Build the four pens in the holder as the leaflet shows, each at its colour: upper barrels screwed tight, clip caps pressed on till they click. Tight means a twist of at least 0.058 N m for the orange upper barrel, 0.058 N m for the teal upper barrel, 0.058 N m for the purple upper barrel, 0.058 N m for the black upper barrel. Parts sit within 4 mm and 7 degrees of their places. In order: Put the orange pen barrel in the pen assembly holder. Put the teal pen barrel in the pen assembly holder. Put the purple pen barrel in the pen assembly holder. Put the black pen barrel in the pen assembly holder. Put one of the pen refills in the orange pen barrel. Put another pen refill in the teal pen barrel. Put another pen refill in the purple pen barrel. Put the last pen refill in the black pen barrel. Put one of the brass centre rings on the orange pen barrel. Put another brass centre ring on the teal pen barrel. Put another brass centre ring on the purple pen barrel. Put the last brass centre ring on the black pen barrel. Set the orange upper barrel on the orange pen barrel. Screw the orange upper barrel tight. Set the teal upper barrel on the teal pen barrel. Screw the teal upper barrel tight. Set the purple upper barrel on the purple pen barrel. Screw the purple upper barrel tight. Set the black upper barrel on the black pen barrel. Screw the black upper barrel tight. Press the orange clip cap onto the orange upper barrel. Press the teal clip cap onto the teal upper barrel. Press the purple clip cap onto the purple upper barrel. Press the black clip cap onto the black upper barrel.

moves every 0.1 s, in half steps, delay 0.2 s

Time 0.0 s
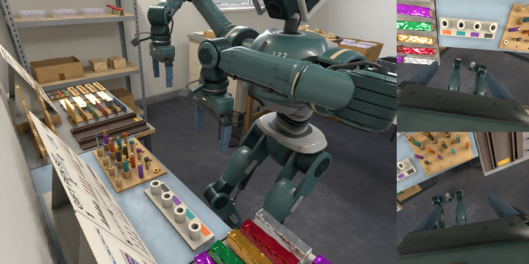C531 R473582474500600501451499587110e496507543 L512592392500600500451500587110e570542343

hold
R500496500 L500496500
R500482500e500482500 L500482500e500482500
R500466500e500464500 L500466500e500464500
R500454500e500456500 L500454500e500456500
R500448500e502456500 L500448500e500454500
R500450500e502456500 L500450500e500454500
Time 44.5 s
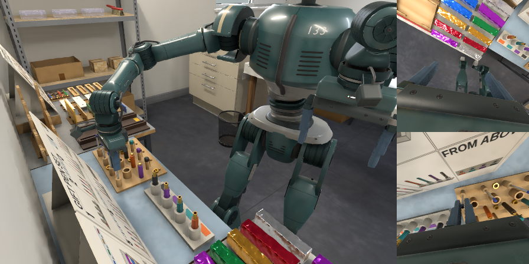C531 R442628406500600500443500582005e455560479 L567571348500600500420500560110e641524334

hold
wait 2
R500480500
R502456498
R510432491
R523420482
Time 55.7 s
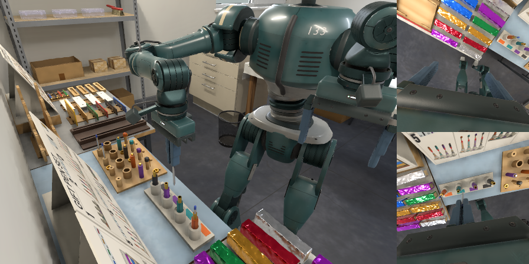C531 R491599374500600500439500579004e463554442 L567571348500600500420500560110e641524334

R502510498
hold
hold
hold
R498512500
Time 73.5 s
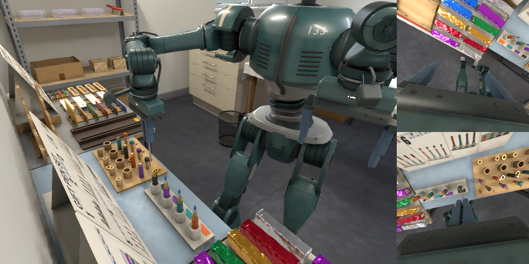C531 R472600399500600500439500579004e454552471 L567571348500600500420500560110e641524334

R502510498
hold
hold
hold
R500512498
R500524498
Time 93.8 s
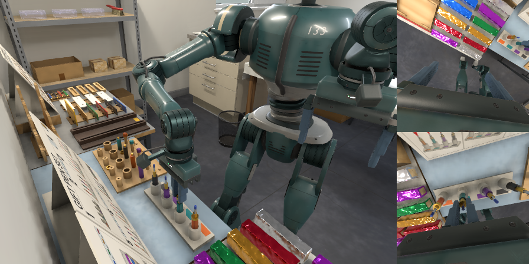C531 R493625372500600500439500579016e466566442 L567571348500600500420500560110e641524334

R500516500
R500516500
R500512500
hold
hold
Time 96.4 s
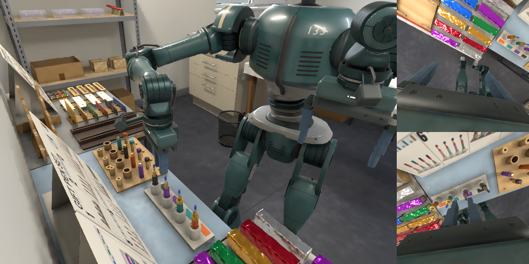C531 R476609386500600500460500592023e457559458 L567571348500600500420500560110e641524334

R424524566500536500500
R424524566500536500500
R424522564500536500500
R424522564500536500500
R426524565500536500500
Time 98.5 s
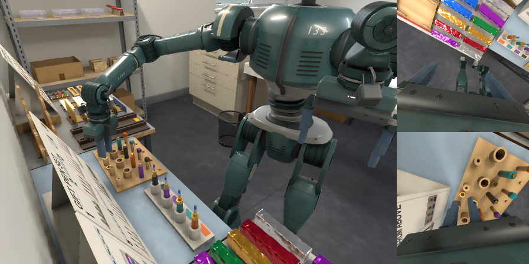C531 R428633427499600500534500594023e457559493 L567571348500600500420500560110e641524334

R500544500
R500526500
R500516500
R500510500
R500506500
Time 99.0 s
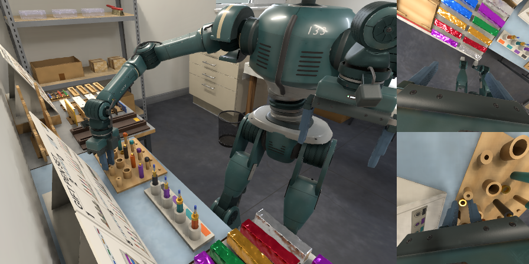C531 R428644427500600500534500594023e457563491 L567571348500600500420500560110e641524334

hold
hold
R500498500500500500477
hold
hold
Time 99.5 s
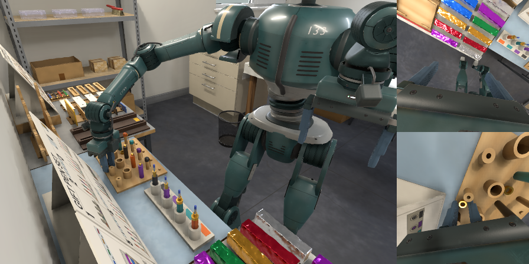C531 R428645427499600500534500594023e457563490 L567571348500600500420500560110e641524334

hold
hold
hold
R500480500
R500456500
R507430495500496500500
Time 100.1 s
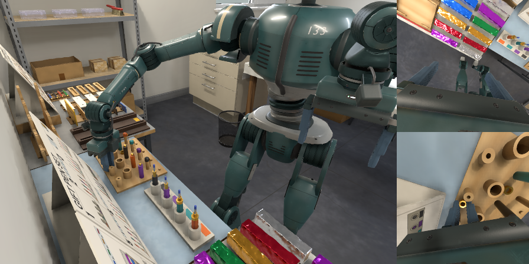C531 R428645427499600500534500594016e457562491 L567571348500600500420500560110e641524334

R516418487500490500500
R530428477500480498500
R544444467500472498500
R554458458500466500500
R559466453500464500500
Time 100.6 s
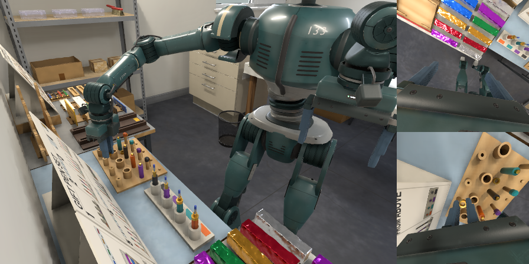C531 R433626424500600500523500597016e456557493 L567571348500600500420500560110e641524334

R561472451500466500500
R563476452500466500500
R563480452500464498500e495500459
R563484452502464498500
R563484450500466500500
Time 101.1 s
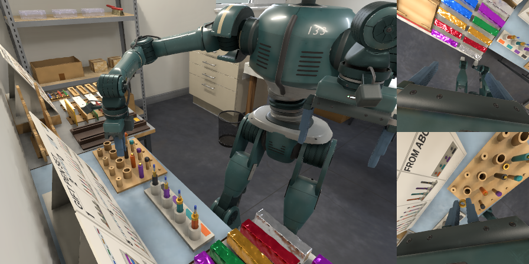C531 R449618411499600500490500600016e455557484 L567571348500600500420500560110e641524334

R563484450500466500500
R563484450500464500500
R563488452500466500500
R561490451500468500500
R560492453500468500500
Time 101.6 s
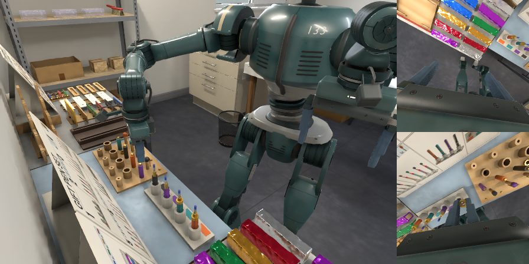C531 R467614398500600500458500591016e455559470 L567571348500600500420500560110e641524334

R554496458500476500500
R547504463500486498500
R533512475498494498500
R521516485498498500500
R509514493
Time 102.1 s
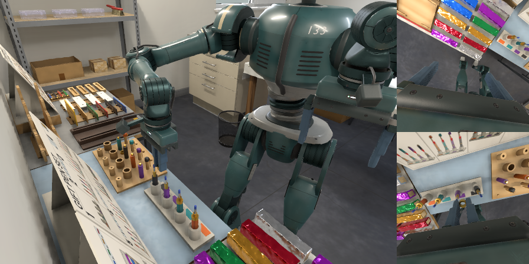C531 R481613387500600500439500579016e458561457 L567571348500600500420500560110e641524334

R502508498
R500504500500500500500
hold
hold
hold
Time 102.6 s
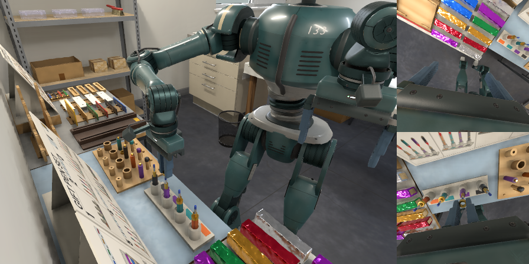C531 R483616385500600500439500579016e459562456 L567571348500600500420500560110e641524334

hold
R498512500
R498526500
R498534500
R500532500
R500520500
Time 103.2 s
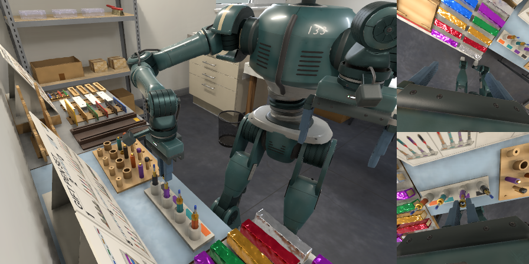C531 R483620385500600500439500579016e459564456 L567571348500600500420500560110e641524334

hold
hold
hold
R502506500
R504512501
R502510500
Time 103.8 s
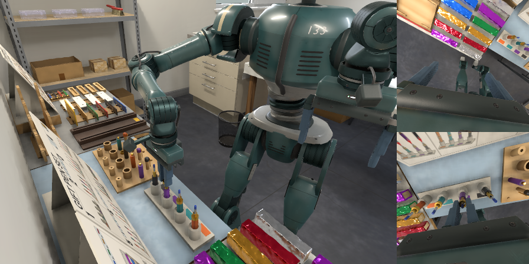C531 R483623385500600500439500579016e460565456 L567571348500600500420500560110e641524334

hold
hold
R500500500
hold
R500502500
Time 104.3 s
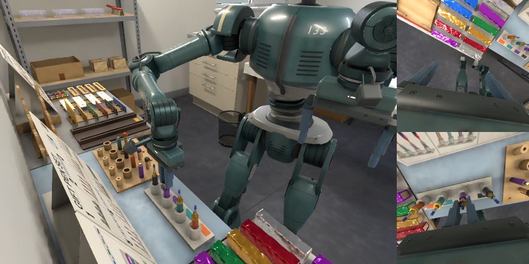C531 R483625385500600500439500579016e460566456 L567571348500600500420500560110e641524334

R500510500
R500516500
R498514500
R498510498
hold
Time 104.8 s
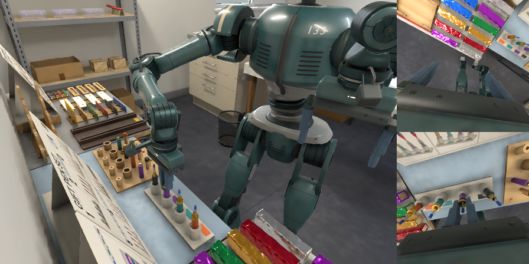C531 R483627385500600500439500579016e460567456 L567571348500600500420500560110e641524334

hold
R500500502500500500515
R500500502500500500510
hold
hold
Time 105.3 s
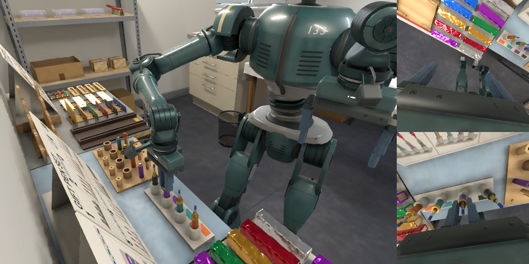C531 R483628385500600500439500579026e460567456 L567571348500600500420500560110e641524334

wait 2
R500480500
R500456500500500500497
R500430500500500500507
R495418507500504500515
R474432534500530500500
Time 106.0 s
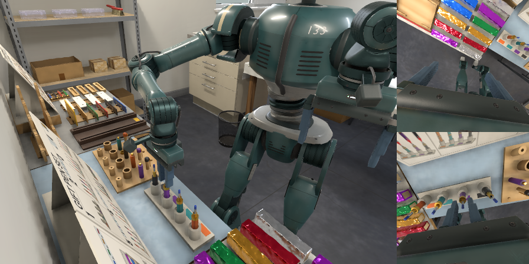C531 R483619385500600500439500579023e459563456 L567571348500600500420500560110e641524334

R455458562500558500491
R444486578502578498500
R442506582500588498500
R442516582500590500500
R442520582500590500500
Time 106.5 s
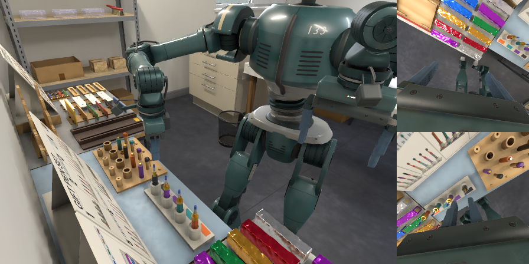C531 R471609401500600499490501599022e455558474 L567571348500600500420500560110e641524334

R440522581500592500500
R442524580500590500500
R442524580500590500500
R442524580500590500500
R442524580500590500500
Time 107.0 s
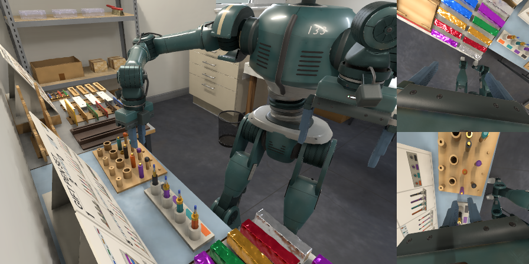C531 R455615423499600499569501572022e457554498 L567571348500600500420500560110e641524334

R444526580500590500500
R445528576500588500500
R448530570500582500500
R455530562500560500500
R466530547500536500500
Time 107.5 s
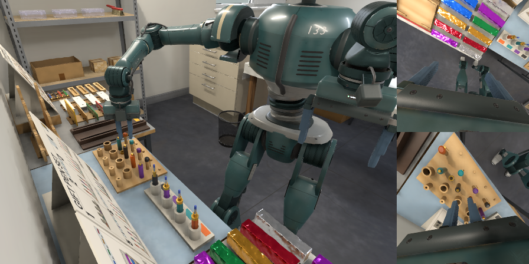C531 R440623444499600500600501498022e461548512 L567571348500600500420500560110e641524334

R479528529500516500500
R489524516
R495516507
R498508502
R500504500
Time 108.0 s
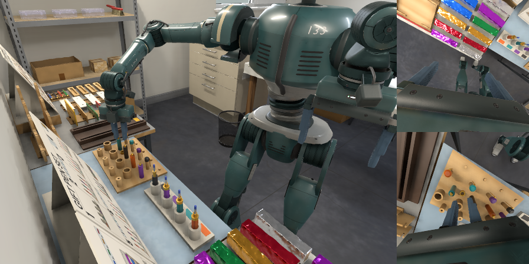C531 R434629451500600500598500481022e463547515 L567571348500600500420500560110e641524334

hold
hold
hold
R500520500
R500540500
R500556500
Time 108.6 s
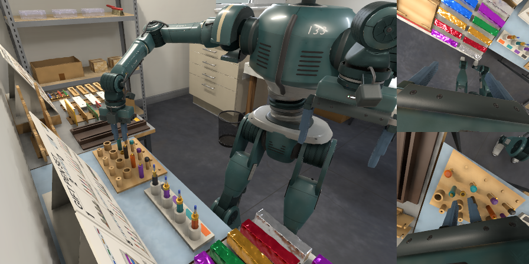C531 R434630451499600500598501481022e462547514 L567571348500600500420500560110e641524334

R500558500
R502544500
R500524500
R500516500
R500510500
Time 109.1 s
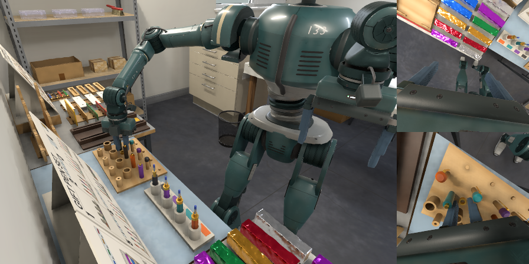C531 R434643451500600500598500481022e462553511 L567571348500600500420500560110e641524334

R500506500
hold
hold
R500498500500500500477
hold
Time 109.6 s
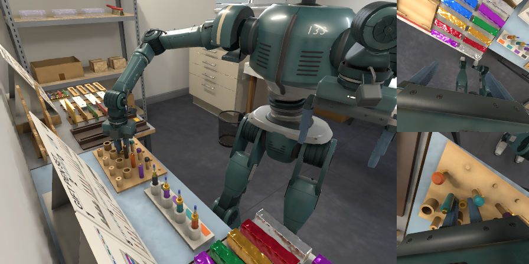C531 R434645451499600500598501482022e461554510 L567571348500600500420500560110e641524334

hold
hold
hold
hold
R500480500
R500454500
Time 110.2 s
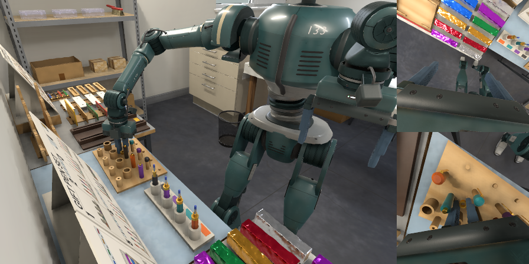C531 R434645451499600500598501482016e461553510 L567571348500600500420500560110e641524334

R500426500
R503408496500496500500
R518414477502470498500
R532430455502440498500
R543450438500414500500
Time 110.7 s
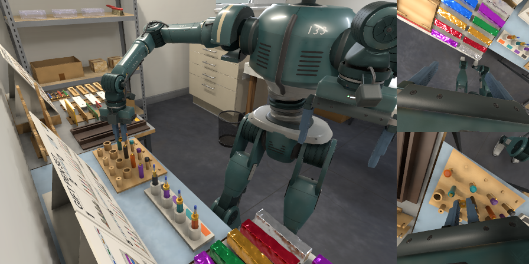C531 R436626449499600500600501491016e463546515 L567570348500600500420500560110e641524334

R548466433500400500500e484514465
R551474427500396500500e480518452
R553478424500394498500
R555484426500392498500
R553486426500394500500
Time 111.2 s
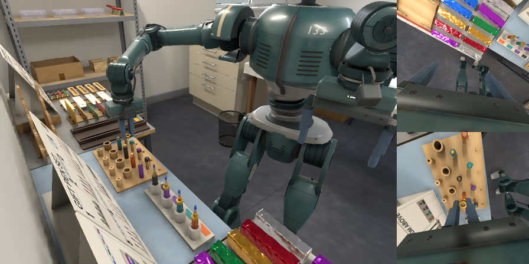C531 R449616431500600500568500573016e458551504 L567571348500600500420500560110e641524334

R553486424500394500500
R553488426500394500500
R553490428500398500500
R552494430500402500500
R545500437500426500500
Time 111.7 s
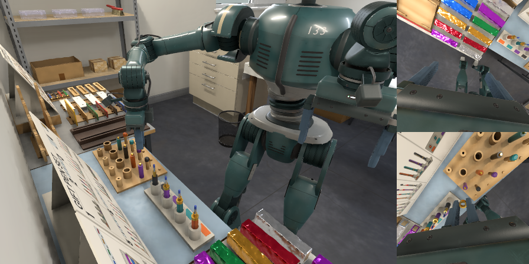C531 R464612411500600500475500597016e455558485 L567570348500600500420500560110e641524334

R537506447500454500500
R526512464498478500500
R515516480
R508514491
R503508496500500500500
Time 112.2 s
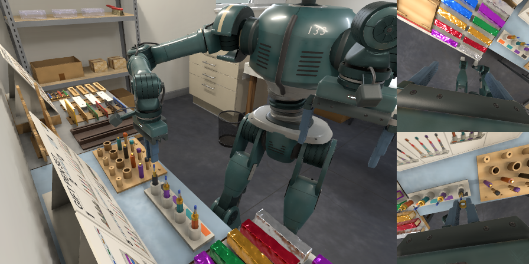C531 R473614399500600500439500579016e456561472 L567571348500600500420500560110e641524334

R500504500
hold
hold
hold
hold
R498512500
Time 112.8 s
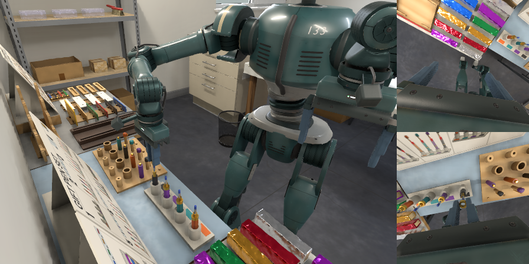C531 R473616398500600500439500579016e456562471 L567571348500600500420500560110e641524334

R496526499
R498534498
R500532498
R500520500
hold
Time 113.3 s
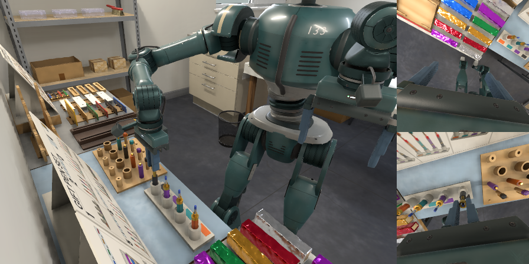C531 R473622398500600500439500579016e457564471 L567571348500600500420500560110e641524334

hold
hold
R500506500
R502512500
R502510500
hold
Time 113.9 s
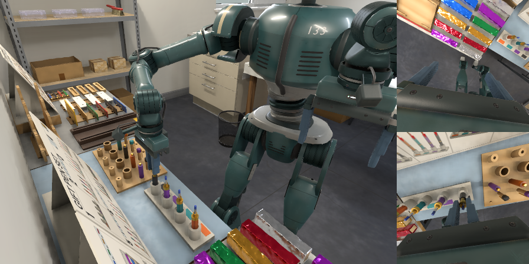C531 R473624398500600500439500579016e457565471 L567571348500600500420500560110e641524334

hold
hold
R498508500
R498516500
R500516500
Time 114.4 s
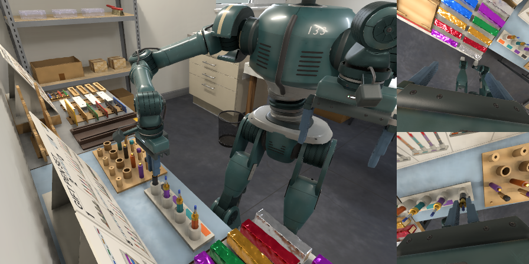C531 R473625398500600500439500579016e457565471 L567571348500600500420500560110e641524334

R500510500
hold
R500502500
hold
hold
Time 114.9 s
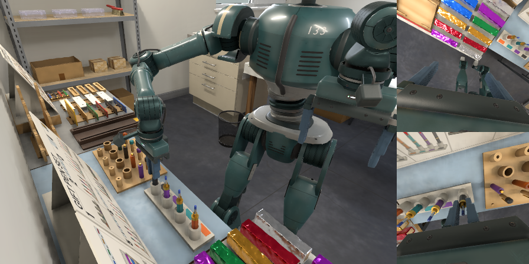C531 R472628398500600500439500579016e457566471 L567571348500600500420500560110e641524334

R500500500502500500514
R500500500502500500510
hold
hold
hold
hold
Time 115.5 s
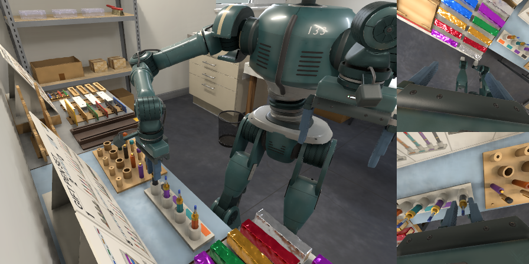C531 R473628398500600501439499579026e457566471 L567571348500600500420500560110e641524334

R500478500
R500452502500500500505
R497424504
R492412511
R471440540500502500497
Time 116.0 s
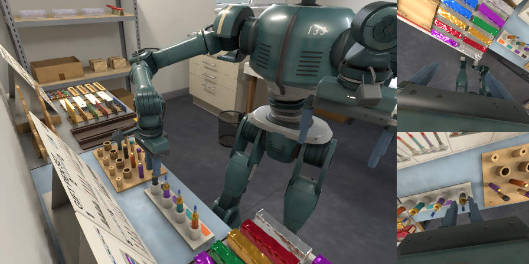C531 R472621398500600501439499579031e456562471 L567571348500600500420500560110e641524334

R450484569
R442518584500504498500
R444536580
R444544578500502500500
R445548574500504502500
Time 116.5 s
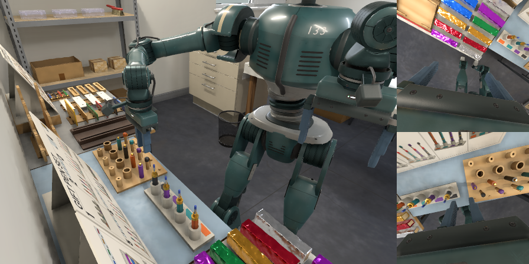C531 R462613413500600500441500581028e455556490 L567570348500600500420500560110e641524334

R455548562
R466546547
R479538529
R489530514
R497518506
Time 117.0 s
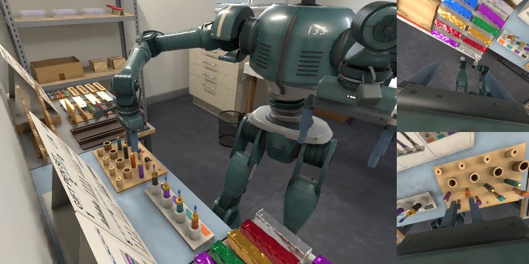C531 R449626430500600500442500582028e458554502 L567571348500600500420500560110e641524334

R498508502
R500504500
hold
hold
hold
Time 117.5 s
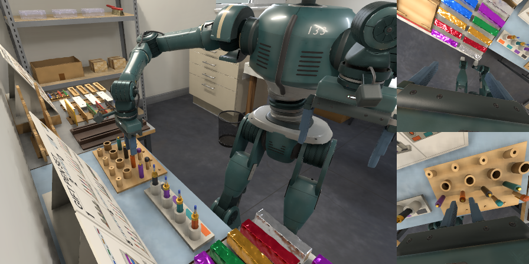C531 R449629431500600500442500582028e458555502 L567571348500600500420500560110e641524334

R500514500
R500530500
R500542500e498508489
R500544498
R498530500
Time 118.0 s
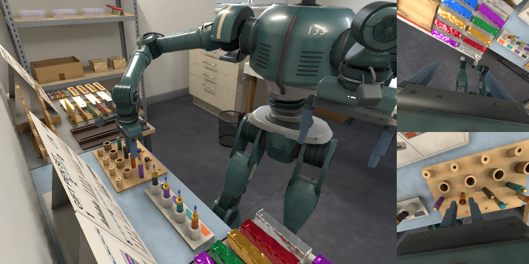C531 R449635431500600500442500582028e458556501 L567571348500600500420500560110e641524334

R500518500
hold
hold
R500500500500500500472
hold
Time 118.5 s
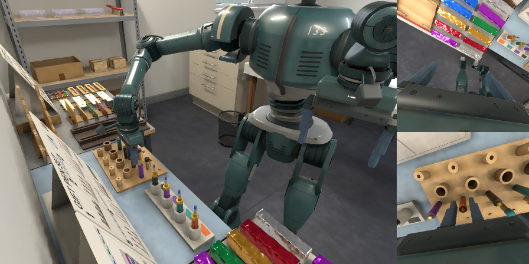C531 R449640430500600500442500582028e458558500 L567571348500600500420500560110e641524334

hold
hold
hold
hold
hold
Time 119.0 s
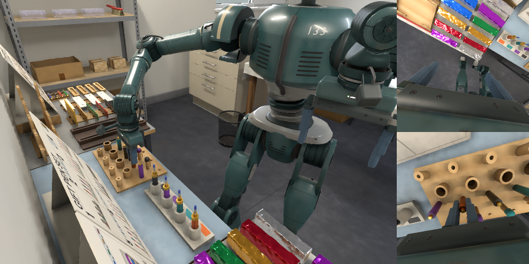C531 R449640431500600500442500582015e458558500 L567571348500600500420500560110e641525334

hold
R500478500
R502452498
R508426491
R515412480
R529414460
R542426444500498498500
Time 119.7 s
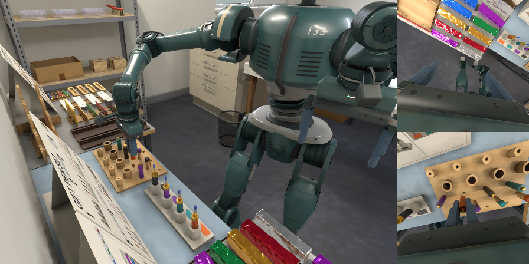C531 R450625428499600500442500582015e458554501 L567571348500600500420500560110e641525334

R552444432
R558458422500498500500
R562472417
R563482415500498500500
R561488415
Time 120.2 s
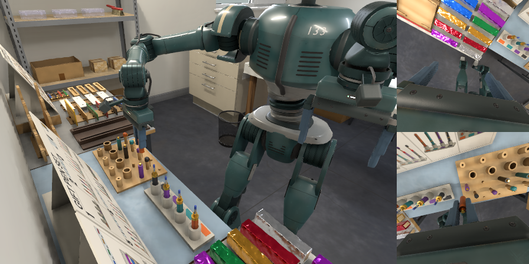C531 R465611410500600500441500581015e455557484 L567571348500600500420500560110e641524334

R563488413
R563488415
R565488415500498500500
R563490415
R563492415498498500500
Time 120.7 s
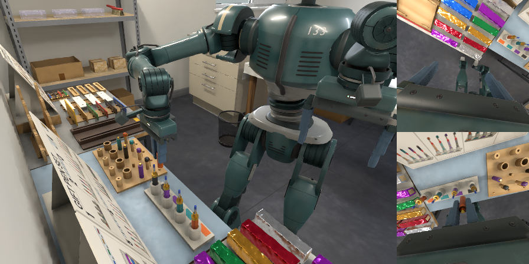C531 R482607386500600501440499580015e458560456 L567571348500600500420500560110e641524334

R562492417
R560496419
R552502430
R542508444
R527514462498498500500
